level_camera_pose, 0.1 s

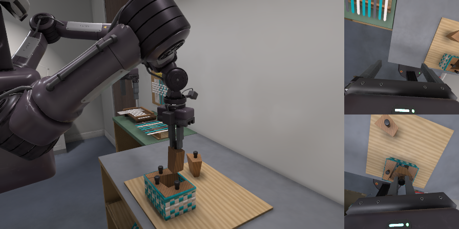R 6 297 695, 1 100 0, 79 0 -62, 17. L -197 204 1050, 0 100 0, 61 0 -79, 110. Base. Camera 508, -1 28 96, 100 2 0
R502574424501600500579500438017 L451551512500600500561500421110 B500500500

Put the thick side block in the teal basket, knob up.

R502582424500600500579500438000
